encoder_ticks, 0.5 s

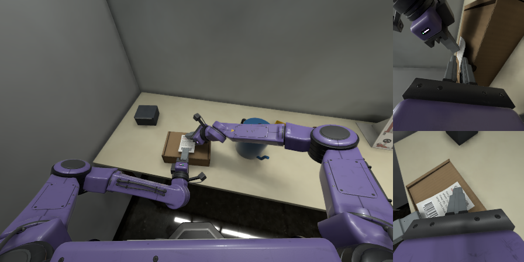R joints 84 30 70 94 60 23 15, 562 35 99, 39 64 -67, 86 -52 0, 0. L joints 60 32 67 119 -65 108 -17, 464 45 105, 97 -10 -21, -21 2 -98, 13. Torso joints 744. Base. Camera 124 -1 703, 62 -1 -79, -1 -100 0
3001,2390,2843,3116,2730,2311,2214,0,2732,2417,2813,3401,1305,3279,1859,13,744,0,0,2048

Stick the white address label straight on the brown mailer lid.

2998,2417,2859,3187,2631,2359,2287,0,2742,2532,2760,3547,1214,3337,1820,13,743,0,0,2048
